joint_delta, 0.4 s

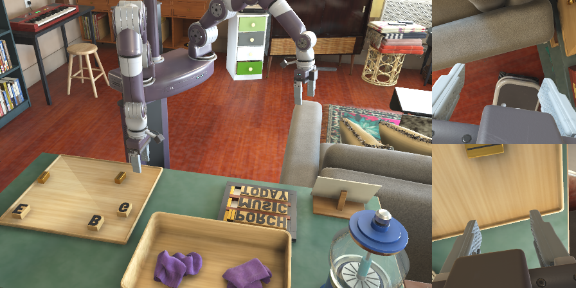R joints 42 18 53 105 10 4 102, 256 -363 97, 0 1 -100, -43 90 1, 63. L joints 6 39 9 81 1 42 -6, 569 234 257, 15 0 -99, 0 -100 0, 94. Torso joints 796. Base. Camera 1155 -1052 895, -53 66 -54, 77 64 3

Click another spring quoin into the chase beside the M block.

R694480587448381486433500 L500519461522499498501500 T499 B500500500
